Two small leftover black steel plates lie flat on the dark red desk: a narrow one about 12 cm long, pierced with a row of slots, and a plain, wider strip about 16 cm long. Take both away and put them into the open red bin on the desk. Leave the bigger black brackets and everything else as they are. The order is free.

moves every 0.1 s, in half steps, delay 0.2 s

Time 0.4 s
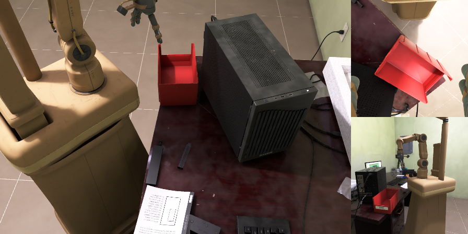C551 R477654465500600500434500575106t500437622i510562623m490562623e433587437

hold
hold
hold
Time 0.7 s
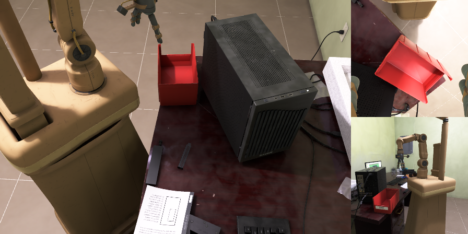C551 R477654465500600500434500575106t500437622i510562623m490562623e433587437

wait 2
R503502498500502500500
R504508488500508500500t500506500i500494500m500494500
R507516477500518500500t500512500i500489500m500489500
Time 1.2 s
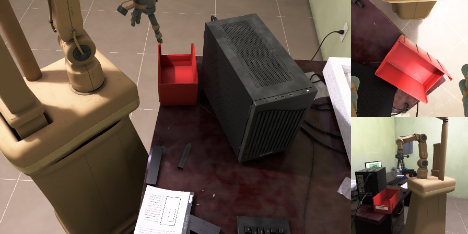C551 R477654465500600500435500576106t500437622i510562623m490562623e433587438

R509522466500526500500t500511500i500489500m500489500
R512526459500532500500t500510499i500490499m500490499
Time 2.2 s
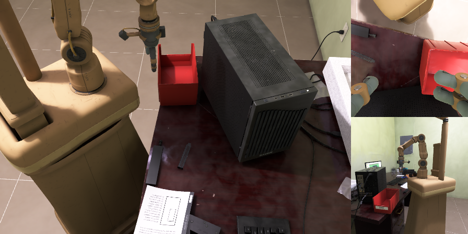C551 R482668444500600501487499599055t500460619i510530610m490530610e435587436

R510532459498536501500t500508501i500494498m500494498
R508532460499536498500t500498501i500499500m500499500
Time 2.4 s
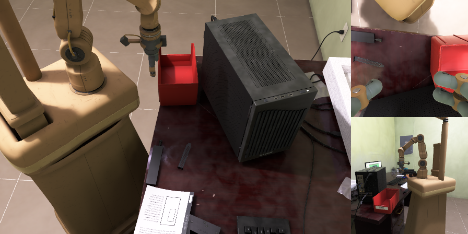C551 R483673438500600501505499600048t500468611i510530609m490530609e438588436

R508534460499538498500t500499496
R508534460498538501500t500500495
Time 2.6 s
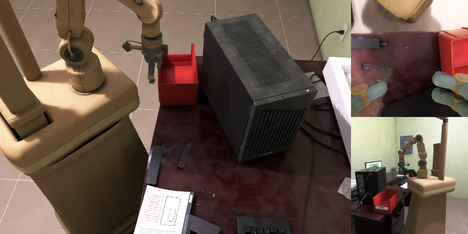C551 R484676433500600501519499598042t500470613i510527608m490527608e441588435

R506534461498536501500t500501499i500499500m500499500
R506534461499536498500t500506500i500494498m500494498
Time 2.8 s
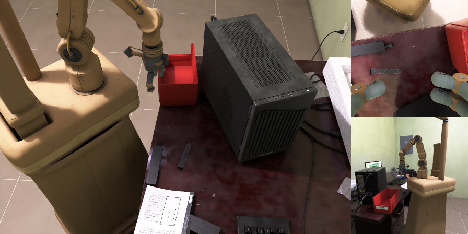C551 R484680429500600500533500594045t500469609i510528609m490528609e444589434

R507536463499536498500t500502500i500499500m500499500
R506536464498536501500t500505497i500498499m500498499
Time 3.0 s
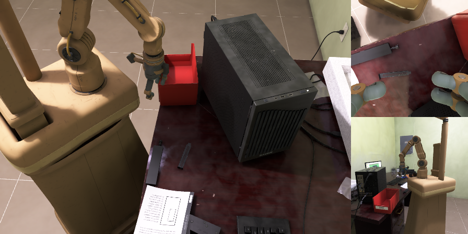C551 R484683425500600500543500590044t500470609i510528609m490528609e446590433

R504536465498536501500t500498499i500503501m500503501
R504536465500536500500
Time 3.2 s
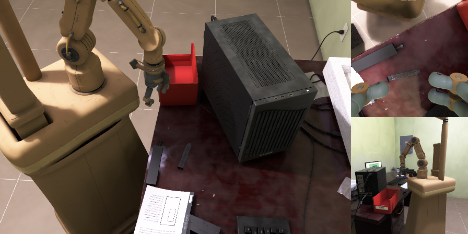C551 R485688420500600500558500581038t500473609i510525609m490525609e451592429

R502538466500536500500
R501538467497536499500t500499500
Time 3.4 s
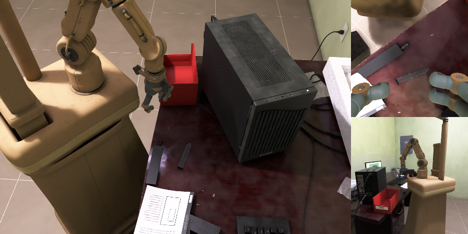C551 R485692416500600501569500572040t500472608i510527609m490527609e455594427

R502538468497536499500i500501500m500501500
R502540468500536500500
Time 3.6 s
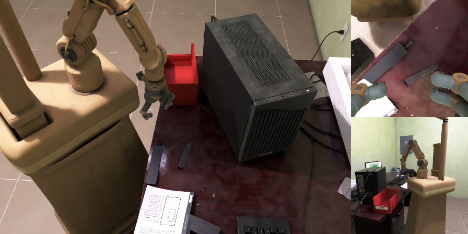C551 R485696413500600501576500565042t500471608i510527609m490527609e456595425

R500540469500536500500
R500540469497536499500
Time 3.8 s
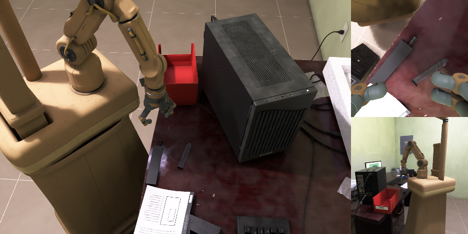C551 R485701409500600501587500550043t500471608i510528609m490528609e461599420

R498540471497536499500
R497542472500536500500
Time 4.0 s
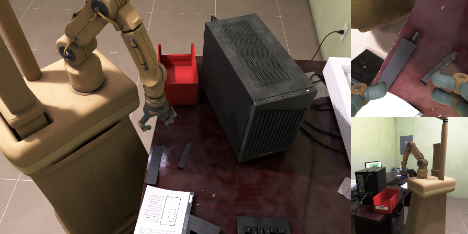C551 R485705406500600501591500541043t500471608i510528609m490528609e462600419

R496542474500536500500
R496542474500536500500
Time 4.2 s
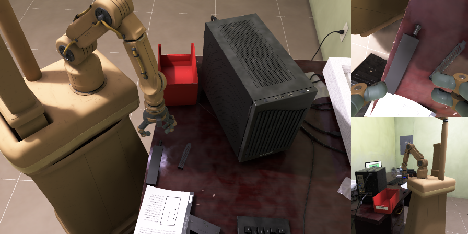C551 R485709403500600500596500527043t500471608i510528609m490528609e465604415

R496544474498536501500
R495542477498534501500
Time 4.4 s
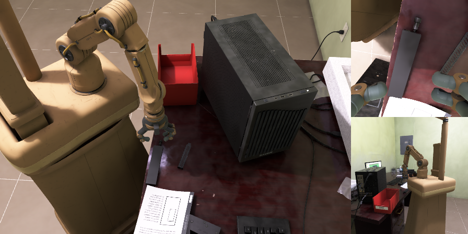C551 R484714400500600501599500514043t500471608i510528609m490528609e466608412

R496534482499528498500
R496526486499522498500
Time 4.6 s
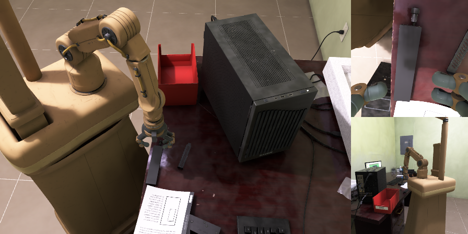C551 R483719397499600500600501500043t500471608i510528609m490528609e468612408

R499514494498512501500
hold
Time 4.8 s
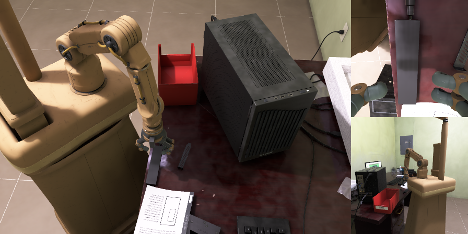C551 R482724394500600500599500488043t500471608i510528609m490528609e469616405

R501500502500500500500
hold
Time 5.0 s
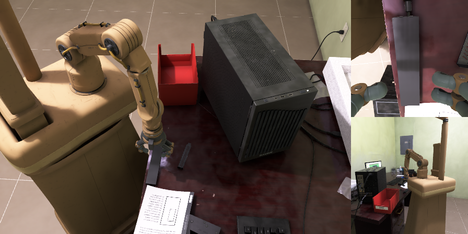C551 R482724394500600500599500486043t500471608i510528609m490528609e469617405

hold
hold
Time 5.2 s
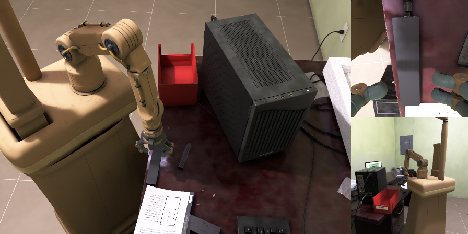C551 R482724394500600500599500486043t500471608i510528609m490528609e469617405

hold
hold
R504500502
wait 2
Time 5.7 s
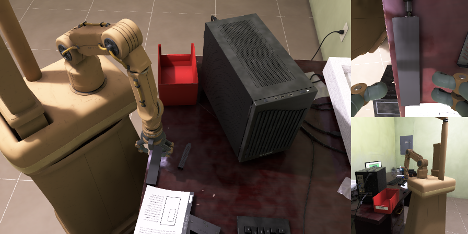C551 R482724394500600500599500486043t500471608i510528609m490528609e469617405

hold
R500520500
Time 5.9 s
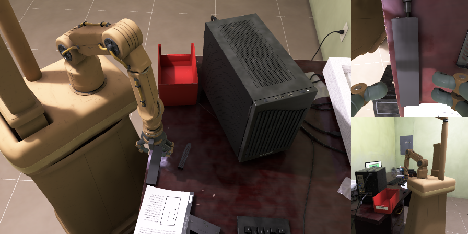C551 R483724394500600500599500486043t500471608i510528609m490528609e469617405

R497540499
R499546498
